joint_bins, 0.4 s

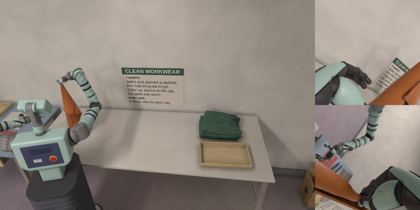R joints 83 33 2 95 124 -112 -38, 484 -74 603, 76 49 -43, -54 84 0, 0, tips 13 34 105, 18 41 105, 3 41 106. L joints 62 79 -71 112 30 24 128, 476 127 330, -17 -98 -5, -98 17 0, 45, tips 13 -10 104, 18 -68 105, 4 -68 105. Torso joints 291. Base. Camera -1296 -610 1449, 83 -9 -55, -15 -99 -6

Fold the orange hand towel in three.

132 127 130 95 182 110 95 0 128 128 128 128 128 128 128 128 128 139 124 117 122 116 139 136 142 128 128 128 128 128 128 128 128 128 128 128 128 128
